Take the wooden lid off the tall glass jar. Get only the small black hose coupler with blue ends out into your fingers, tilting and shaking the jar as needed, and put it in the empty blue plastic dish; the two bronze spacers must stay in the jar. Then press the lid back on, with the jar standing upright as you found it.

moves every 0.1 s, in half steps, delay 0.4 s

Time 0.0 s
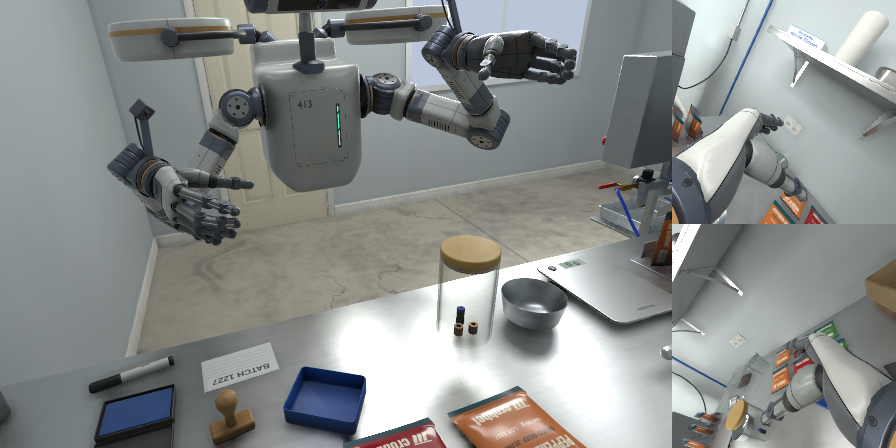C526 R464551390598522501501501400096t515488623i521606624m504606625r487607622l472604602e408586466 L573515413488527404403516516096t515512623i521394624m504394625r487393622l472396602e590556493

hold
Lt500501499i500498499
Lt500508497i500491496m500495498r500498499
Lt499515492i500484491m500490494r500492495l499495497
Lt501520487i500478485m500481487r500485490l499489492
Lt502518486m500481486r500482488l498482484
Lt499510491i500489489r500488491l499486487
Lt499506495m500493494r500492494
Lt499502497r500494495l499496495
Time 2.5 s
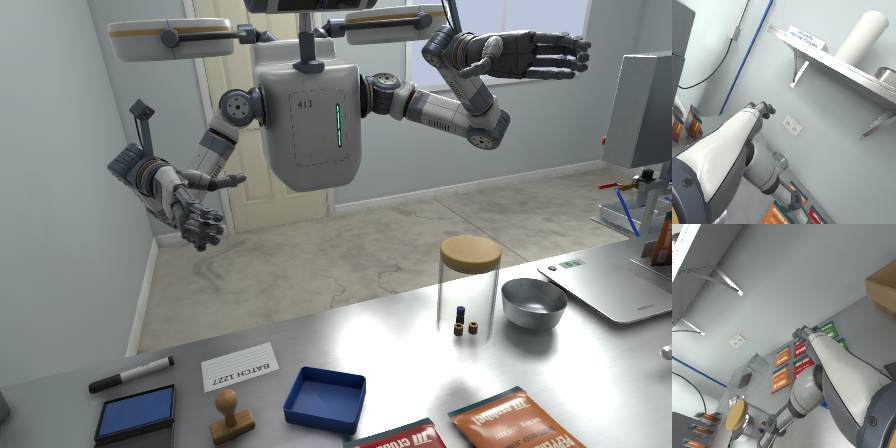C526 R464551390598522501501501400096t515464607i521630607m504631609r487630605l470623586e408586466 L573515413488527404403516516096t515537606i521370607m504370608r487369605l470377586e590556493

R549464502516488465500e520502483
R555456504523486460500e523500480
R559450504526482455500e524498478
R562446504533478450500e528498476
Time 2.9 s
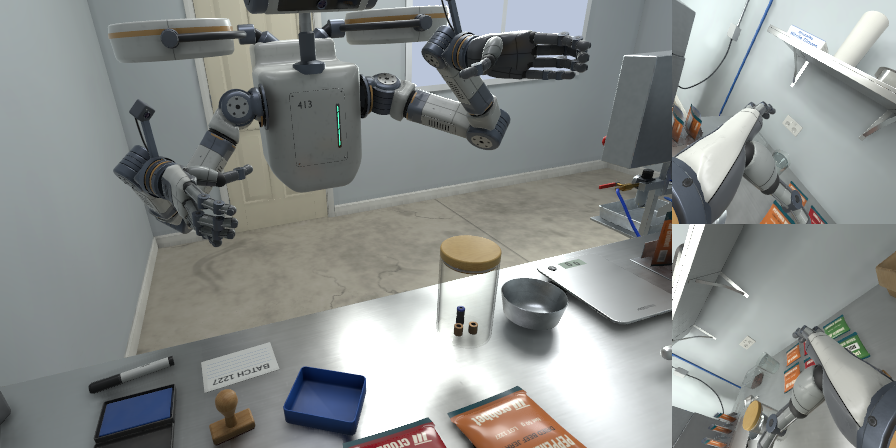C526 R470547391599509506505506400096t515464606i521630607m504631608r487631604l470623586e409586464 L573515413488527404403516516096t515537606i521370607m504370608r487369605l470377586e590556493

R563444502540476447500e532498474
R566444502545474446500e533496472
R569446502552470447500e534492471
R570448500558466449500e538488469
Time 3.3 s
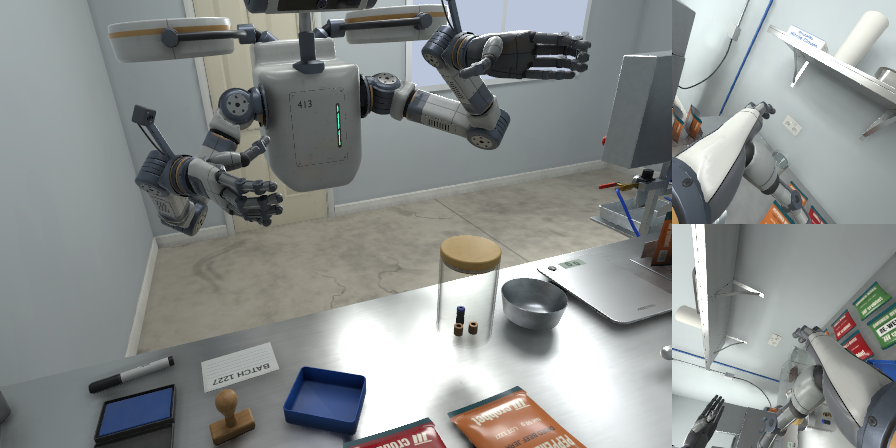C526 R481537392596477517521517404096t515464606i521630607m504631608r487631604l470624585e414586460 L573515413488527404403516516096t515537606i521370607m504370608r487369605l470377586e590556493

R575454496563462450500e541486468
R580464493570460453500e542482467
R589476492577460458500e542478467
R595490494580460463500e542474467
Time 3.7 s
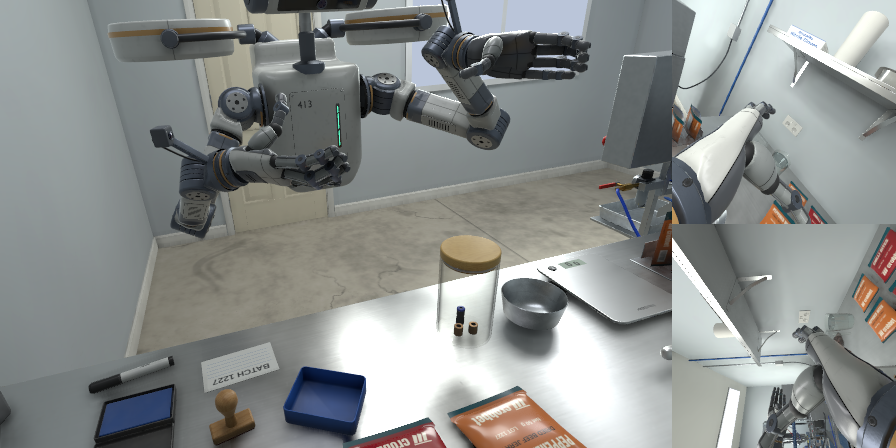C526 R495522392573435519551533420096t515464606i521630607m504631608r487631604l470624585e422585453 L573515413488527404403516516096t515537606i521370607m504370608r487369605l470377586e590556493

R605506494584458468500e545468466
R611524498586460475500e544464468
R616542502589464484500e543460470
R614554505597468488500e546454469
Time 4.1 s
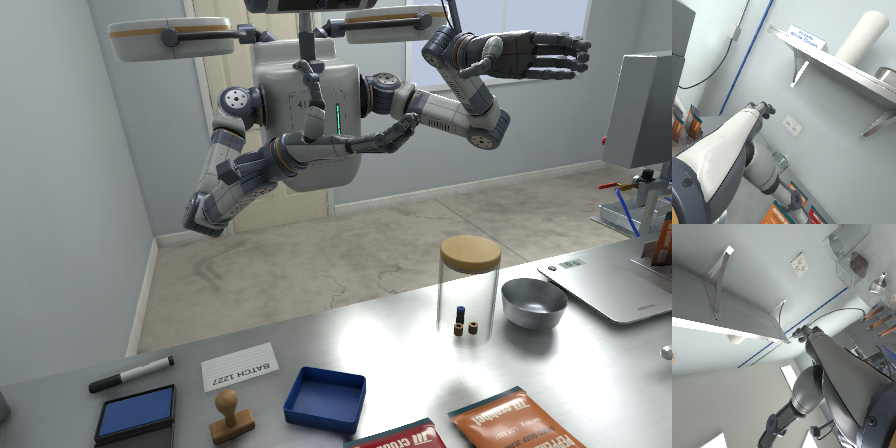C526 R512513390541409495583540461096t515464606i521630607m504631608r487631604l470624585e432581446 L573515413488527404403516516096t515537606i521370607m504370608r487369605l470377586e590556493

R598548503603476482500e546448472
R578542503607482480500e545444474
R567544508606488482500e541442478
R556554515604494488500e539442482
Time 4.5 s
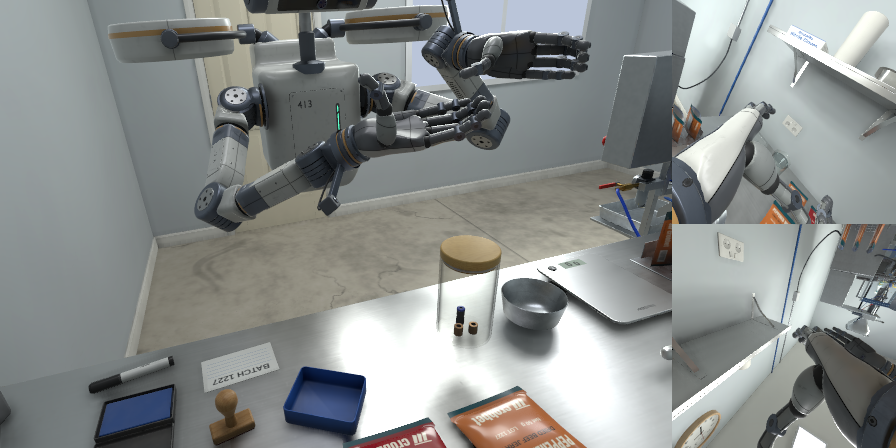C526 R536518387531421447595529513096t515464606i521630607m504631608r487631604l469624585e442574439 L573515413488527404403516516096t515537606i521370607m504370608r487369605l470377586e590556493

R539564514603502490500e528446486
R518570509602508487500e517452488
R503568502600514483500e510458490
R494562501596518482500e506464492
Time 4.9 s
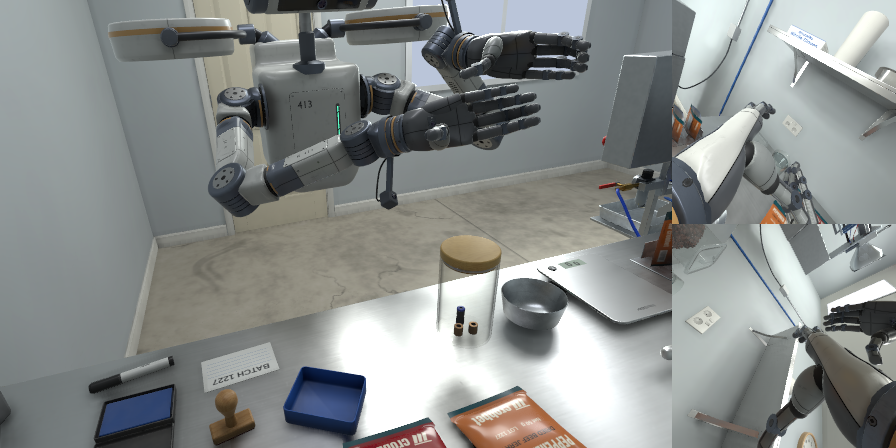C526 R555531387534475409593493537096t515464606i521630607m504631608r487631604l469624585e453563434 L573515413488527404403516516096t515537606i521370607m504370608r487369605l470377586e590556493

R491552506589524482500e502466494
R490544510583528482500e499464494
R488538513578530486500e501466496
R485530514571532488500e500470497
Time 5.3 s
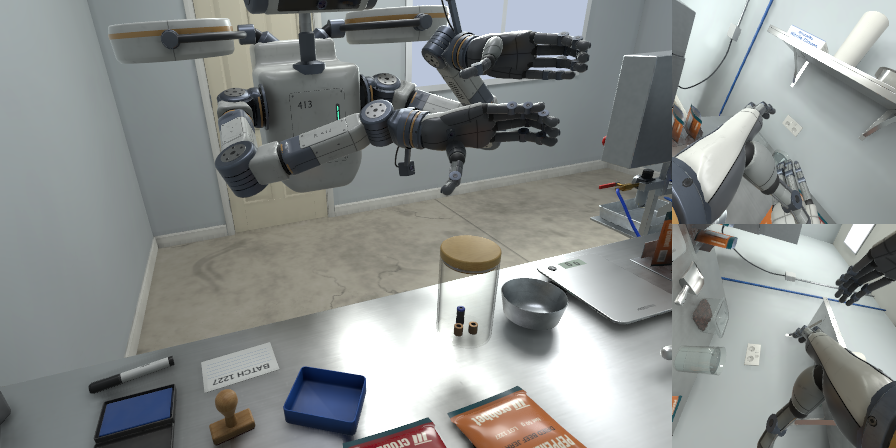C526 R560548389531542415591462514096t515464606i521630607m504631608r487631604l469624585e458553431 L573515413488527404403516516096t515537606i521370607m504370608r487369605l470377586e590556493

R485524516566534489500e504472498
R487520518560534490500e501472498
R487514518553532492500e503478500
R486510515548530493500e503480500
